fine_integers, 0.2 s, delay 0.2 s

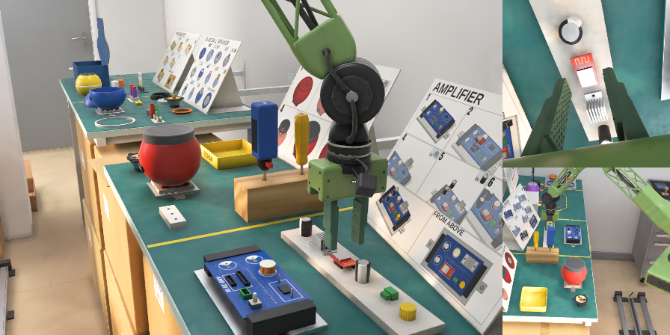R 944 37 968, -1 0 -100, -82 -57 0, 37. Base. Camera 967 -709 1333, -21 93 -31, 98 22 -1
94369,3708,96821,27838,-14528,-94,3749,0,0,0

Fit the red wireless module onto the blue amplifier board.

94381,3716,95561,27846,-14540,-48,3749,-7,17,2
